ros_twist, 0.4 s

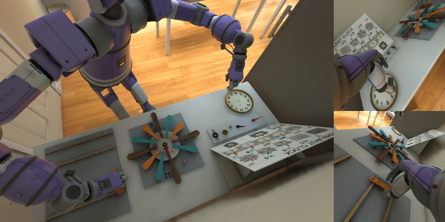R 356 -383 34, 0 0 -100, 42 91 0, 29, tips 15 25 124, 24 69 126, 6 69 125, -10 40 66. L 476 317 119, 0 0 -100, -59 81 0, 21, tips 17 -21 107, 17 -72 108, 6 -43 74, -10 -40 66. Base. Camera 545 -303 785, -28 38 -88, 77 63 3

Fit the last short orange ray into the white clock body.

right_twist: {linear: {x: -0.002, y: 0.000, z: -0.035}, angular: {x: 0.00, y: 0.00, z: 0.00}}
right_gripper: {position: 0.029}
right_thumb: {thumb_x: 0.000, thumb_y: 0.000, thumb_z: 0.000}
right_index: {index_x: 0.000, index_y: 0.000, index_z: 0.000}
right_middle: {middle_x: 0.000, middle_y: 0.000, middle_z: 0.000}
right_ring: {ring_x: 0.000, ring_y: 0.000, ring_z: 0.000}
left_twist: {linear: {x: 0.000, y: 0.000, z: 0.000}, angular: {x: 0.00, y: 0.00, z: 0.00}}
left_gripper: {position: 0.022}
left_thumb: {thumb_x: 0.000, thumb_y: 0.000, thumb_z: 0.000}
left_index: {index_x: 0.000, index_y: 0.000, index_z: 0.000}
left_middle: {middle_x: 0.000, middle_y: 0.000, middle_z: 0.000}
left_ring: {ring_x: 0.000, ring_y: 0.000, ring_z: 0.000}
cmd_vel: {linear: {x: 0.000, y: 0.000}, angular: {z: 0.000}}
